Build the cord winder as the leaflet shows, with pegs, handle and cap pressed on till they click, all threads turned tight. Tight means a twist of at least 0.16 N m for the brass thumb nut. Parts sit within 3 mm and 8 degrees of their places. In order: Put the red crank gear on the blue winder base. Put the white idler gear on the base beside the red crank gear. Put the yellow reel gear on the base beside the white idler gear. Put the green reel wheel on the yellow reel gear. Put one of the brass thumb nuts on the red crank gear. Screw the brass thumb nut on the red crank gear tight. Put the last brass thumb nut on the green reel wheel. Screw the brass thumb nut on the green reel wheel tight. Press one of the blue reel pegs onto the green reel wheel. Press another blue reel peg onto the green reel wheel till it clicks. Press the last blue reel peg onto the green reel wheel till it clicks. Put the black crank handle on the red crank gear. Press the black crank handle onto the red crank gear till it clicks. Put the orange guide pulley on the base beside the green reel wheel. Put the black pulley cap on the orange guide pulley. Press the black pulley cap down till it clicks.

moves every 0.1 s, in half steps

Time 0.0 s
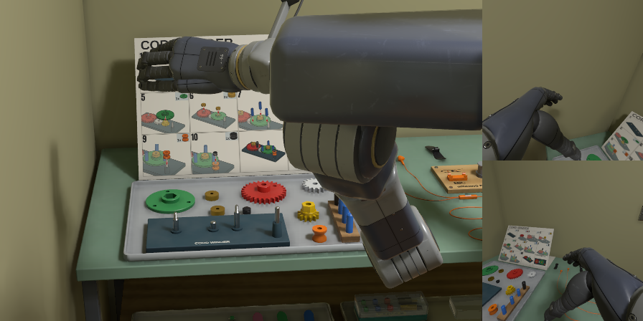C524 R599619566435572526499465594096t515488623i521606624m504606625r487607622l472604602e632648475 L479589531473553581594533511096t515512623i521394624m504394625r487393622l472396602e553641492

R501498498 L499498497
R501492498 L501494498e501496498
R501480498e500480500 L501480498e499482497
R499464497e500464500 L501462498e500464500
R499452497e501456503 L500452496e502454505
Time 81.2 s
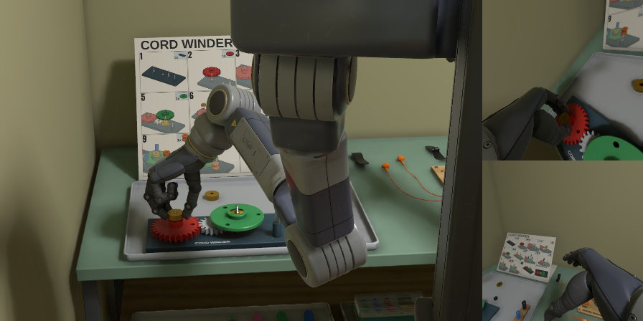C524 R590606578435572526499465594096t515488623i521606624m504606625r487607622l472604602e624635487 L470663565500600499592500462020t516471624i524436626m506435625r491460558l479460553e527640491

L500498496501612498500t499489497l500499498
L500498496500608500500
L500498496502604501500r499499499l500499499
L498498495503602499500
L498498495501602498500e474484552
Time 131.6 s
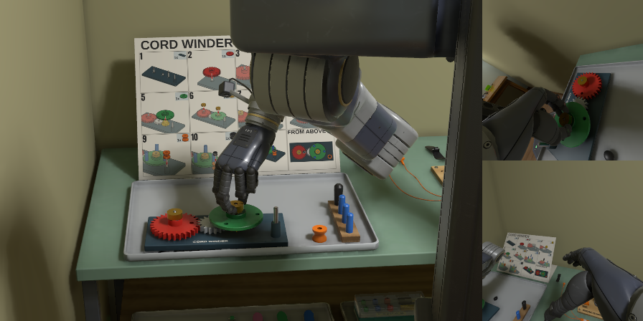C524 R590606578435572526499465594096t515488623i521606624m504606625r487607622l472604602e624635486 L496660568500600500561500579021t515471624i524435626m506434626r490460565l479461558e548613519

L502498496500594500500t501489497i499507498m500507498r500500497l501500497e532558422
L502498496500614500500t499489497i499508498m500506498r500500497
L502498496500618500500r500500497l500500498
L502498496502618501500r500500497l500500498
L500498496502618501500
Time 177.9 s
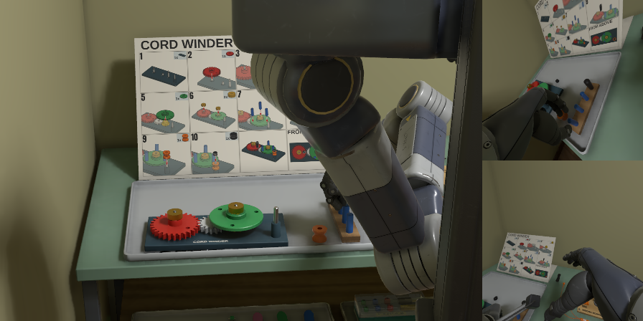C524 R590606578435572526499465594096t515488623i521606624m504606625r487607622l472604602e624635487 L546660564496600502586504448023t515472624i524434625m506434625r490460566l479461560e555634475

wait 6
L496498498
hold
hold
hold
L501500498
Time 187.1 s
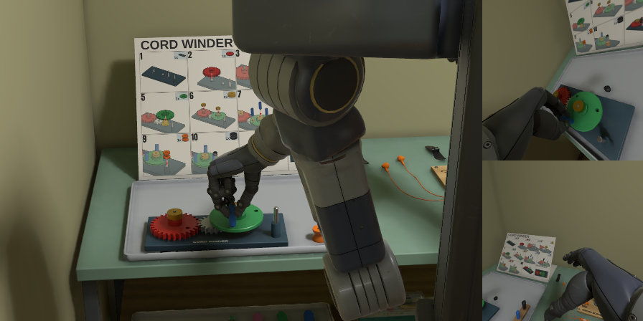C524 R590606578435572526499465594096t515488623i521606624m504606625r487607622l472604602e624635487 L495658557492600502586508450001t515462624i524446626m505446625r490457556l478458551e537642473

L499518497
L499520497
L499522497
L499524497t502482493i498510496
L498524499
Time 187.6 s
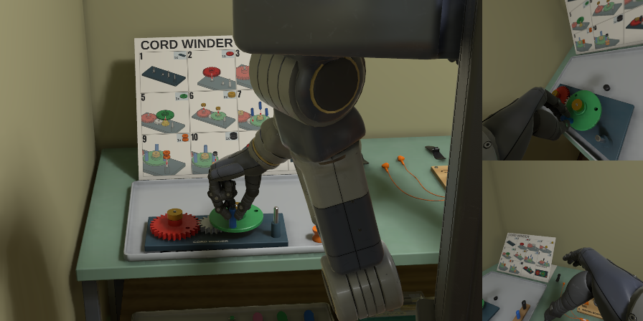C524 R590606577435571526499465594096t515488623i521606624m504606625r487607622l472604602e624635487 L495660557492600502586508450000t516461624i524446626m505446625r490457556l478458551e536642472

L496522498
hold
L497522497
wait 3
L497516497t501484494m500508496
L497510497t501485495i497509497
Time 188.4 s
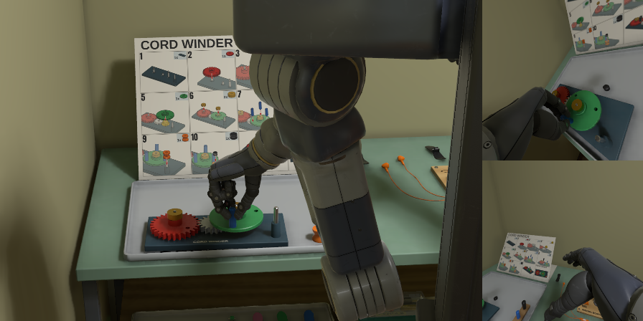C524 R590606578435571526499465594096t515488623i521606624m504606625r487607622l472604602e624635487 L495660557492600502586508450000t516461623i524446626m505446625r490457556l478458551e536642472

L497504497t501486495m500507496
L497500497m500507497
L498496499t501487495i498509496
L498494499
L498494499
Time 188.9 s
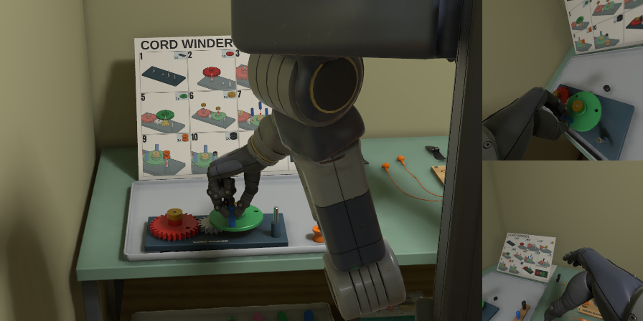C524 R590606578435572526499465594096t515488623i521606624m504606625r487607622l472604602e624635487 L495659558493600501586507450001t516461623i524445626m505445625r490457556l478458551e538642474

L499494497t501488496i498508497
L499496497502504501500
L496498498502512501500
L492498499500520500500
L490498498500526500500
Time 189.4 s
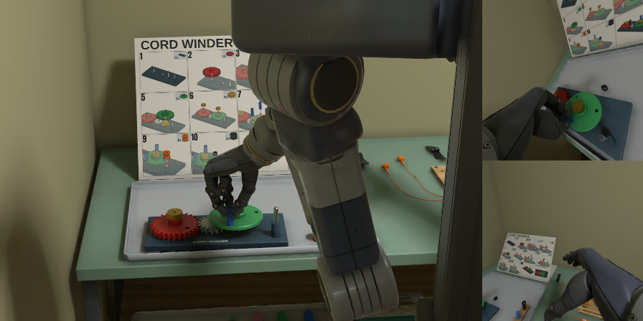C524 R590606578435572526499465594096t515488623i521606624m504606625r487607622l472604602e624635487 L494658558493600502580507441001t516461624i524445626m505445625r490457556l478458551e535642472

L489498500500530500500
L489498500500530500500
L491498501500524500500
L494500500502516501500
hold
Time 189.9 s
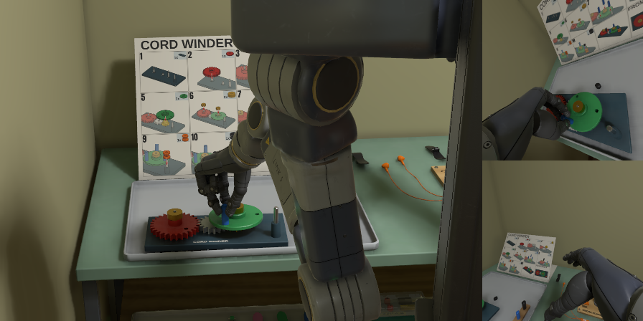C524 R590606578435572526499465594096t515488623i521606624m504606625r487607622l472604602e624635487 L492659559493600503566507425001t516461624i524445626m505445625r490457556l478458551e529644469

L501500498t500491497i498506498m500505497
L501500498t500497499i499502499m500502499
Lt500501500i500499500m500499500
Lt500502500i500498500m500498500
Lt500503500i500497500m500497500
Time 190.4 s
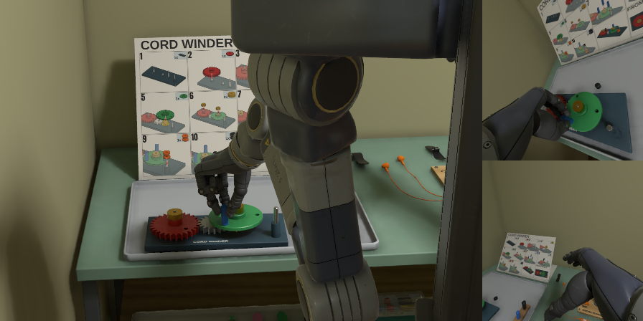C524 R590606578435572526499465594096t515488623i521606624m504606625r487607622l472604602e624635487 L492659559493600504566507425005t516463624i525443626m505443626r490457556l478458551e528644468

Lt500504500i500496500m500496500
Lt500505500i500493499m500493500r500502504l500501504
Li499494499m501494500r500501504l500501503
Li499497500m501497500r500502507l501502506
Lt499502501m501500500l501500503
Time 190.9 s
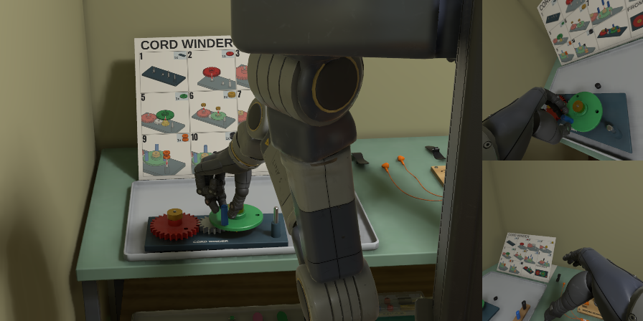C524 R590606578435572526499465594096t515488623i521606624m504606625r487607622l472604602e624635487 L492659559493600504566507425017t516468624i524436626m506436626r490459562l478460556e528644468

Li500501500r500500504l500500503
Lr500500502l500500502
Li500501500r500500502
hold
Lr500500501l501500501
Lr500500501
Ll501501501
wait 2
L501486498e524494516
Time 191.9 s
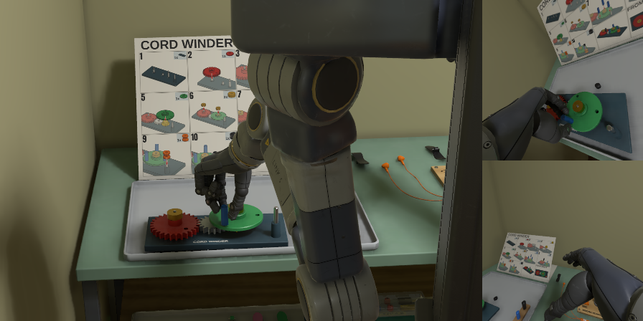C524 R590606578435572526499465594096t515488623i521606624m504606625r487607622l472604602e624635487 L492659559493600504566507425018t515470625i524437626m506437625r490460566l479461560e528644468

L504472500t500503500i500497500m500497500e535492525
L524462504e538490529
L546460508500498500500e540486530
L573470517501492498500
L590484522499482497500
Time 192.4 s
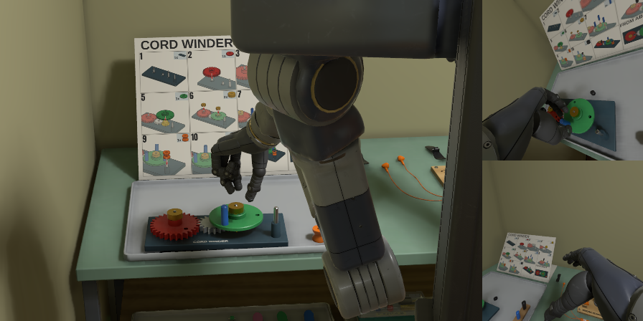C524 R590606578435572526499465594096t515488623i521606624m504606625r487607622l472604602e624635487 L501650561494600504568507427023t515472625i524434626m506434625r490460566l479461560e539641475

L597492523499480497500
L598496524501480498500
L596500525501482498500
L596504525501482498500
L590510522501480498500
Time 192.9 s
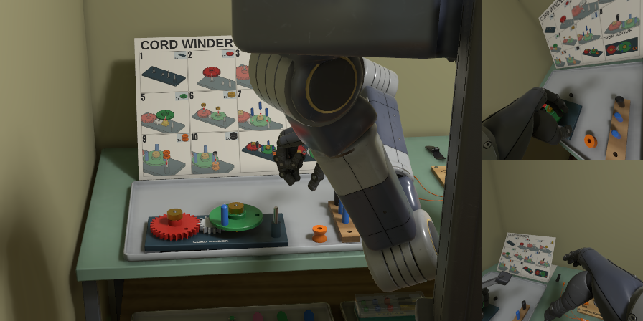C524 R590606578435572526499465594096t515488623i521606624m504606625r487607622l472604602e624635487 L528650568495600503580506441023t515473625i524434626m506434625r490460566l479461560e553634480

L585518520501482498500
L569528516501488498500e530476510
L551534513501496498500
L530534506
L513528501
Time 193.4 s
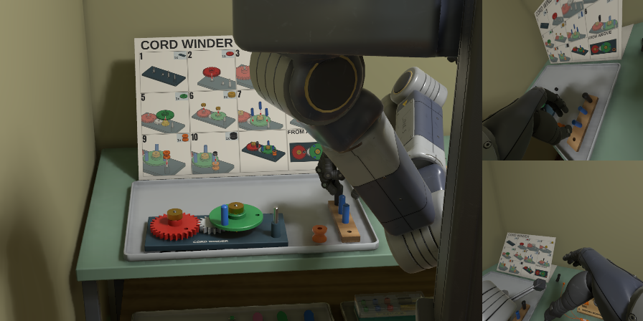C524 R590606578435572526499465594096t515488623i521606624m504606625r487607622l472604602e624635486 L545657572495600502586505449023t515473625i524434626m506434625r490460566l479461560e559630482

L503516499
L500506500
hold
hold
hold
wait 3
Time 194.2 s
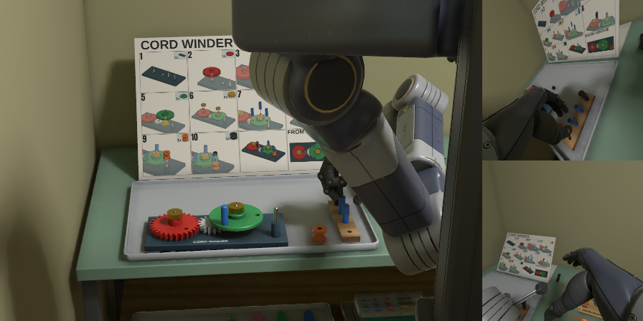C524 R590606578435572526499465594096t515488623i521606624m504606625r487607622l472604602e624635486 L545660573496600503585505448023t515473625i524434626m506434625r490460566l479461560e558630482

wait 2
L501500498
L501504498499500497500
L500506500
L498508499
L499510497
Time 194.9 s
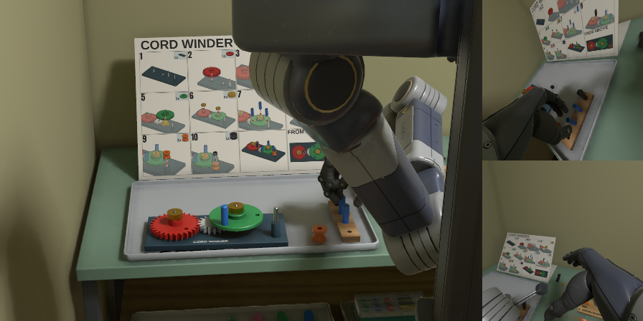C524 R590606578435572526499465594096t515488623i521606624m504606625r487607622l472604602e624635486 L546661573497600502586504448023t515473625i524434626m506434625r490460566l479461560e558630482

L499510497
L499508497
L499508497t500498500i500502500m500502500
L499510497
L500510500t500493500i500506500m500505500
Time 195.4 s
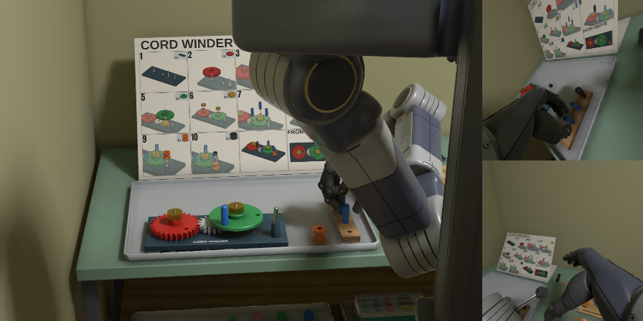C524 R590606578435572526499465594096t515488623i521606624m504606625r487607622l472604602e624635486 L546664573497600502586504448020t515471625i524436626m506436626r490460566l479461560e557631481

L500508500i500506500m500505500
L499506497t500494500i500506500m500506500
Lt500494500i500506500m500506500
Lt500494500i500506500m500506500
Lt500498499i500507499m500506499
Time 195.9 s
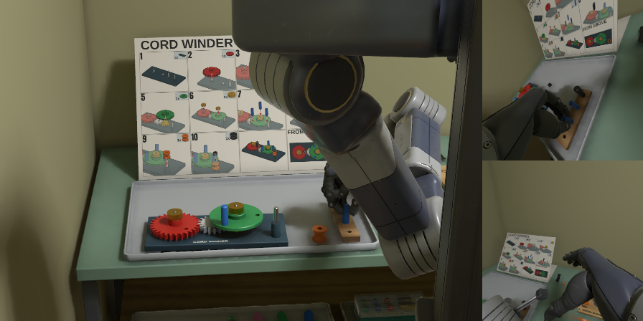C524 R590606578435572526499465594096t515488623i521606624m504606625r487607622l472604602e624635486 L546665573497600502586504448005t515464626i524444626m506443626r490460566l479461560e557631481

Lt501495498i499503499m500502499
Lt501488496i499504498m500503498r500500498l500499498
Lt502482494i498505497m499505497r500500497l501500497
Li498507497m499506496l501500497
Li498508497m499507496r500500497l501500497
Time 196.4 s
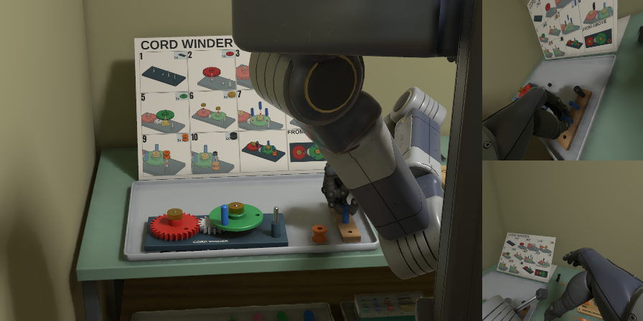C524 R590606578435572526499465594096t515488623i521606624m504606625r487607622l472604602e624635486 L546665573497600502586504448002t515462624i524444626m506444625r490460563l479461557e557631481

Li498509497r500500497
Ll500500498
Lr500500497l500500498
hold
L498492499r500499497l500499498
L498478499
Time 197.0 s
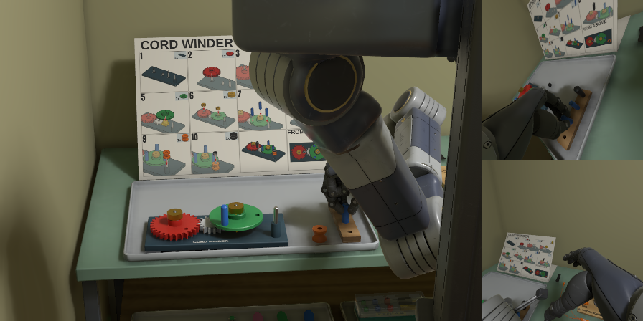C524 R590606578435572526499465594096t515488623i521606624m504606625r487607622l472604602e624635486 L546665573497600502586504448002t515461624i524445626m505444625r490460559l479460553e557631481

L483462499
L457452499r500499498l500499499
L428456501500494500500
L406470502501486503500e496496524
L394484504501482503500t501486495r499498499l500499499
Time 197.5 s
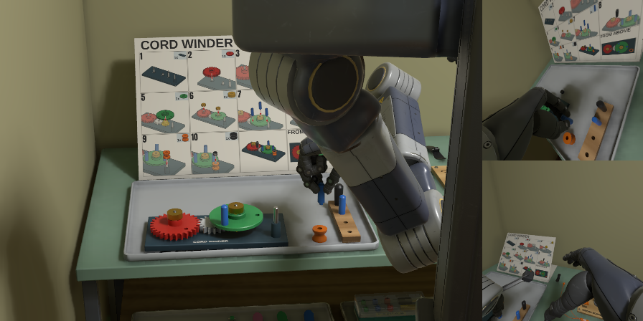C524 R590606578435572526499465594096t515488623i521606624m504606625r487607622l472604602e624635486 L531655573496600502588504453002t515461624i524445626m505444625r490458556l478459552e557631485

L394494504501482503500
L395498502499484502500
L395500502501484503500
L400502502502484501500
L410504502502486501500
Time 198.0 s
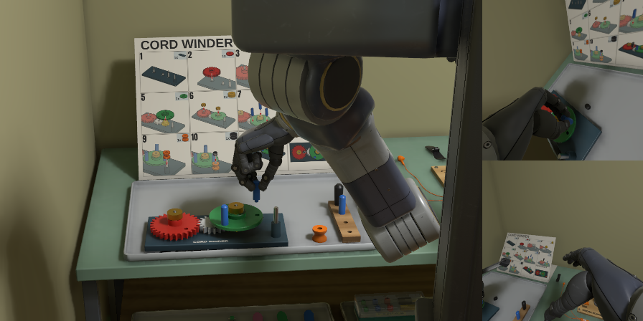C524 R590606578435572526499465594096t515488623i521606624m504606625r487607622l472604602e624635487 L503654575495600501594505467002t515461624i524445626m505444625r490457556l478458551e551631493

L430506501501490503500e488494528
L454508500
L477506499
L490502498500500500500
hold
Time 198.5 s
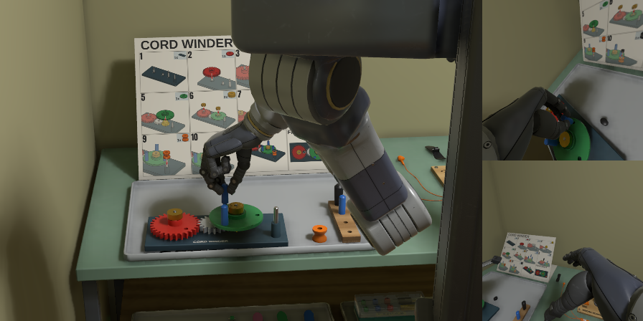C524 R590606578435572526499465594096t515488623i521606624m504606625r487607622l472604602e624635487 L491656575494600501596506471002t515461624i524445626m505444625r490457556l478458551e549630497

L501500498
hold
hold
hold
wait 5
L500498500t501482493i497511496m500508497
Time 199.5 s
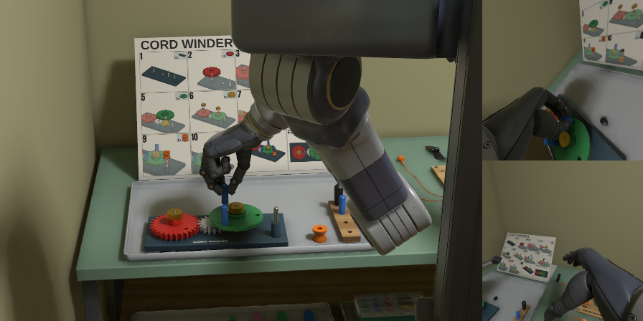C524 R590606578435572526499465594096t515488623i521606624m504606625r487607622l472604602e624635487 L491656575494600501596506471002t515461624i524445626m505444625r490457556l478458551e549630497

L499498502t501481492i497512495
Lm500509496
hold
L501500498
L501504498
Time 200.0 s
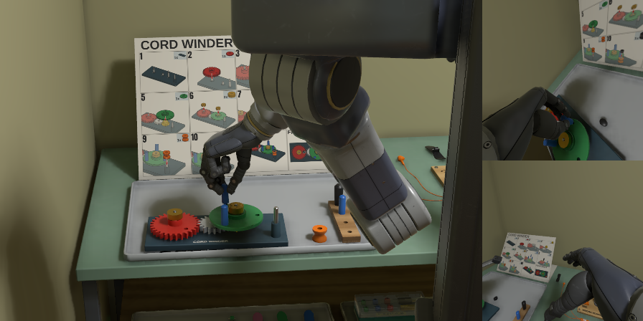C524 R590606578435572526499465594096t515488623i521606624m504606625r487607622l472604602e624635487 L492657576494600501596506471001t514461624i523445626m506444625r490457556l478458551e549630497

L501506498
L499504497
L499506497
L501508498
L501508498
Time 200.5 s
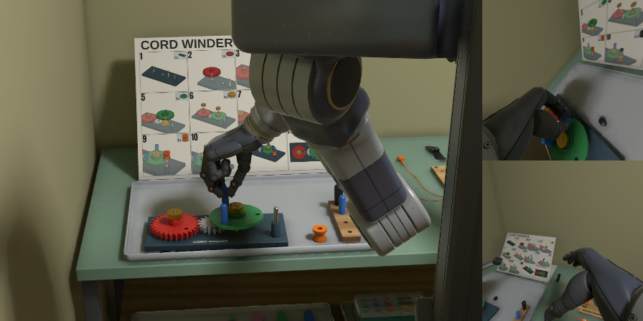C524 R590606578435572526499465594096t515488623i521606624m504606625r487607622l472604602e624635487 L491658576494600502596506471001t514461624i523445625m506444625r490457556l478458551e549630497

L501508498
hold
L499508497
hold
hold
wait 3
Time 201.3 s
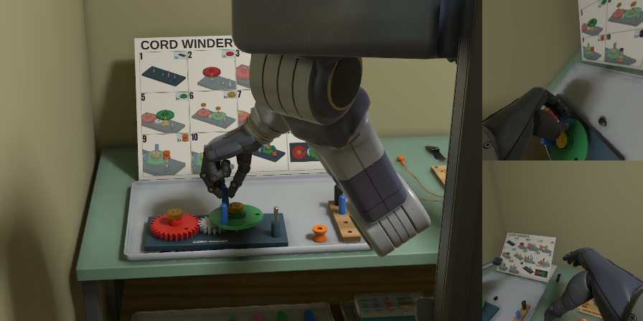C524 R590606578435572526499465594096t515488623i521606624m504606625r487607622l472604602e624635487 L491658576494600502596507471001t514461624i523445625m506444625r490457556l478458551e548631497

L501508498
L502510501
L500512500
L501514498
L501516498
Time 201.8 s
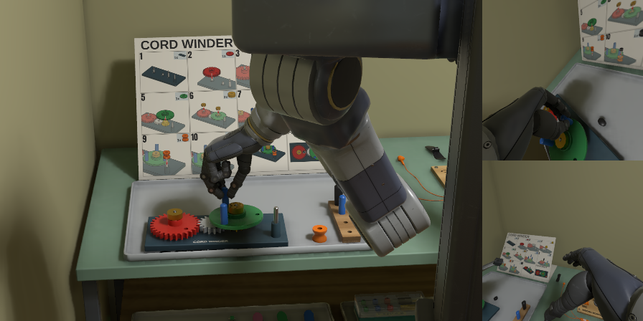C524 R590606577435572526499465594096t515488623i521606624m504606625r487607622l472604602e624635487 L492659576493600502596507471001t514461624i523445625m506444625r490457556l478458551e548631497

L501518498
L501518498
L501516498
L499520497
L499522497
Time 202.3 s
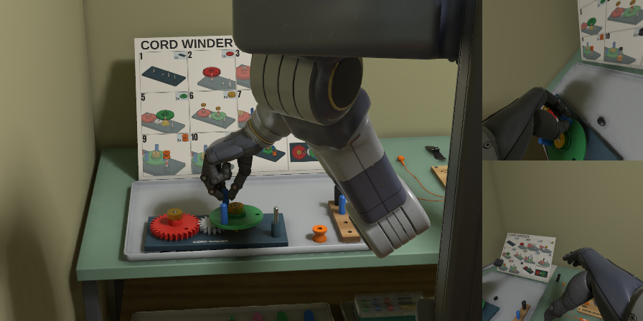C524 R590606577435571526499465594096t515488623i521606624m504606625r487607622l472604602e624635487 L492660576493600502596507471001t514461624i523446625m505444625r490457556l478458551e548631496

Lt503480493i498510496
L499522497
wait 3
L498518499t503482493i498509496
L498512499t503483494i498509497m500508497
L499508497t502484494i498508497
L499502497
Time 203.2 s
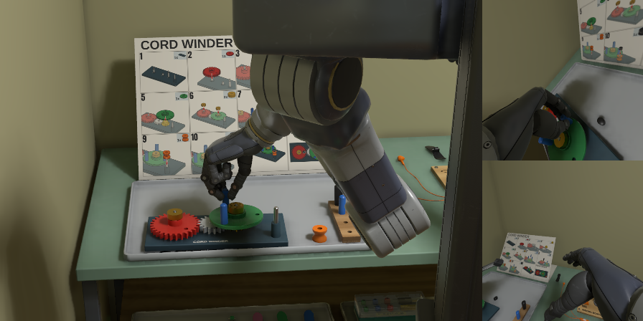C524 R590606578435572526499465594096t515488623i521606624m504606625r487607622l472604602e624635487 L492659576494600502596507471001t514461624i524445626m506444625r490457556l478458551e548631497

L499500497t502485495
L500498496
L500496496
L500496496t502486495
hold
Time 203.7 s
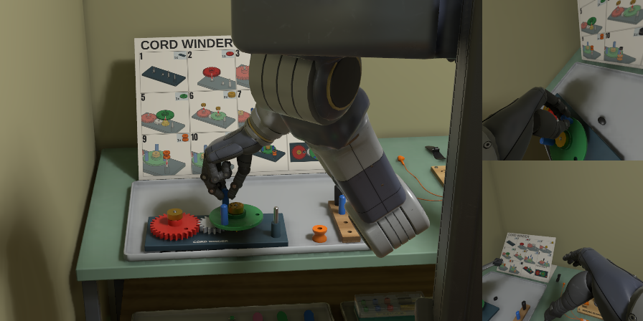C524 R590606578435572526499465594096t515488623i521606624m504606625r487607622l472604602e624635487 L492659576494600501596506471001t515461624i524445626m506444625r490457556l478458551e548631496

L497500497
Li498508497
Lt501489497i498506498m500505498
Lt500496499i499502499m500502499
L501500498t500501500i500499500m500499500
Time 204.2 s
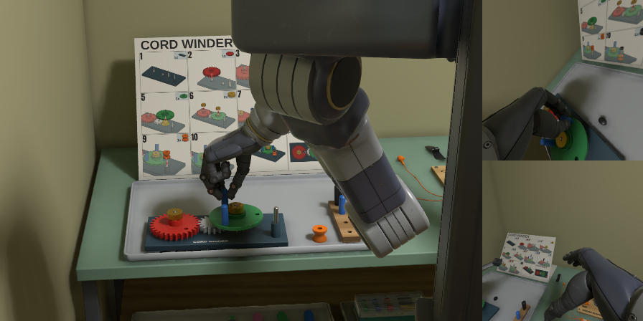C524 R590606578435572526499465594096t515488623i521606624m504606625r487607622l472604602e624635487 L491659576494600501596506471002t515461625i524444626m506444626r490457556l478458551e548631496

Lt500502500i500498500m500498500
Lt500503500i500497500m500497500
Lt500504500i500496500m500496500
Lt500506500i500494500m500493500r500502504l501502504
Lm501496500r500501504l500501503
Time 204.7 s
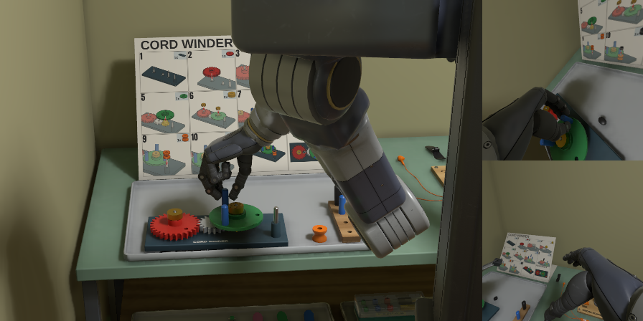C524 R590606578435572526499465594096t515488623i521606624m504606625r487607622l472604602e624635487 L492659576494600501596506471012t515466625i524439626m506438626r490458557l478459552e548631496

Li499498500m501499500r500502507l501502505
Lr500500504l500500503
Lr500499503l500500503
Lr500500502l500500502
Lr500500502
Ll501500501
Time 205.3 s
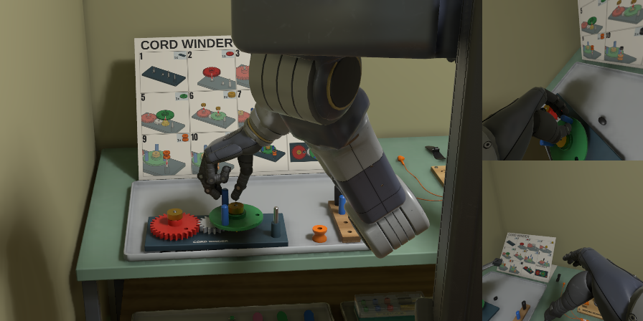C524 R590606578435572526499465594096t515488623i521606624m504606625r487607622l472604602e624635487 L492659576494600501596506471017t515469625i523437626m507437626r490459564l478460558e548631496

Lr500501501l501500501
Lr500501501
Ll500501501
Lr500500501
Lr500500501
L499496497
L499486497
L503470499t500504500i500497500m500497500
L519454501
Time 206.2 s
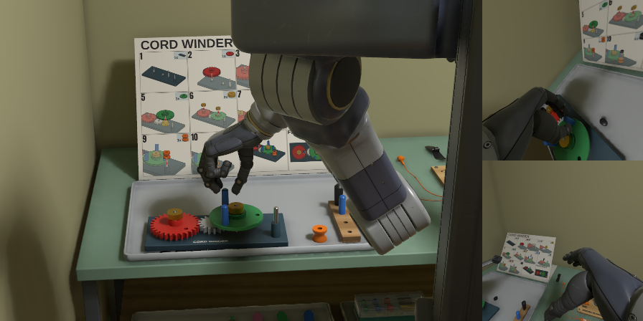C524 R590606578435572526499465594096t515488623i521606624m504606625r487607622l472604602e624635487 L492655576494600501596506471020t515471625i523435626m507436626r490460566l478461559e549630497

L540446502m500497500
L569456505500504500500e532480502
L591472510501508498500e534482492
L602486510501510498500e531486489
L602494510500508500500e529486488
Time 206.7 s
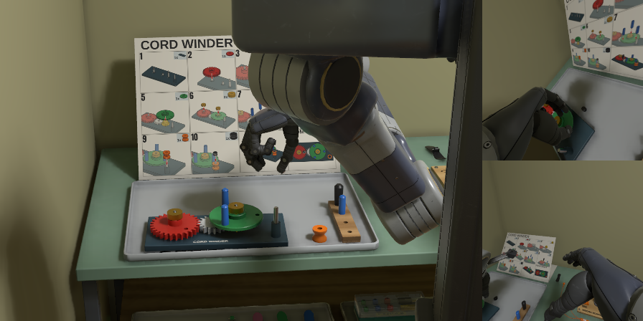C524 R590606578435572526499465594096t515488623i521606624m504606625r487607622l472604602e624635487 L514647578495600502594506466024t515473625i523434626m507434626r490460566l478461559e556626496

L602500510498508499500
L599506511499508497500
L594518509499508497500
L583526509501506498500
L565536505501504498500
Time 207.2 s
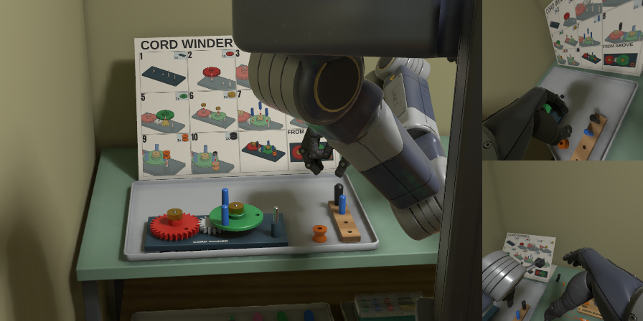C524 R590606578435572526499465594096t515488623i521606624m504606625r487607622l472604602e624635487 L539651581496600502592505460024t515473625i523434626m507434626r490460566l478461559e562623493

L546544504
L525542502
L509532499
L501518498
L499506497
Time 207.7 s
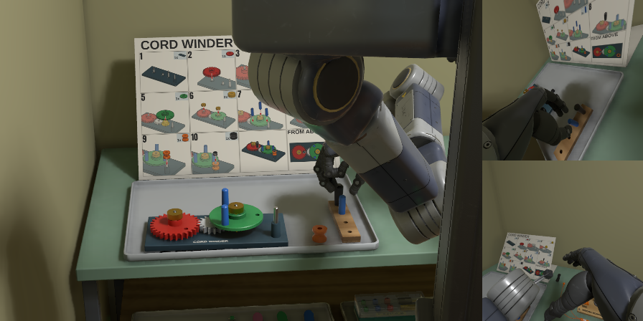C524 R590606578435572526499465594096t515488623i521606624m504606625r487607622l472604602e624635487 L544660582496600502591504460024t515473625i523434626m507434626r490460566l478461559e561624492

hold
hold
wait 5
L500500500
L502500501
L503502499
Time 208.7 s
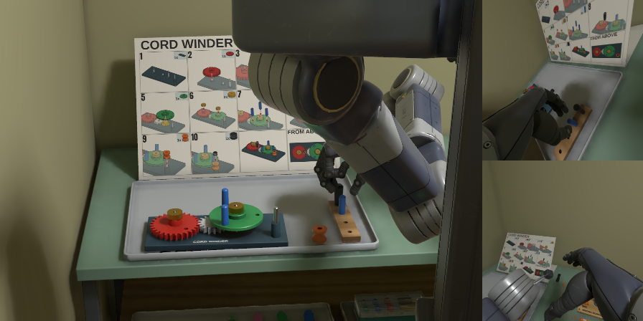C524 R590606578435572526499465594096t515488623i521606624m504606625r487607622l472604602e624635487 L545660582496600502591504460024t515473625i523434626m507434626r490460566l478461559e561624492

L501506498
L501510498
L499510497
L499510497
L498508499
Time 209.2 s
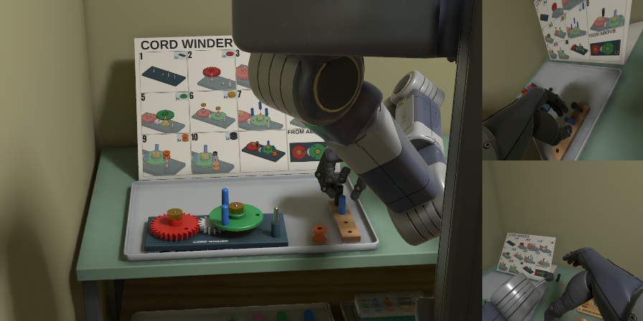C524 R590606578435572526499465594096t515488623i521606624m504606625r487607622l472604602e624635487 L545663582496600502591504460024t515473625i523434626m507434626r490460566l478461559e561625492

L498508499t501495499i500503499m500502499l501500500
L499508497t501491498i500505498m500504498r500500498l501500499
L499510497t500495500i500506500m500505500r500501500l501500500
L499510497t500498501r500500501
L499506497t500499501i500503501m500503501r500500501
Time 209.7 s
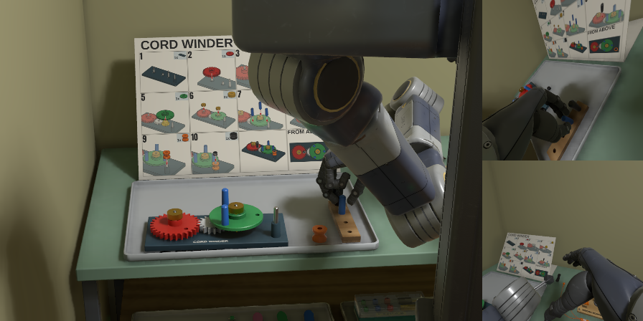C524 R590606578435572526499465594096t515488623i521606624m504606625r487607622l472604602e624635487 L545665582496600502591504460012t515467624i523440626m507439625r490460566l479461559e560625492

Lt500497500i500506500m500505500
Lt500495500i500506500m500505500
Lt500495500i500506500m500505500
Lt500499500m500501500
L498500499t500494498i499504498m499503498r500500499
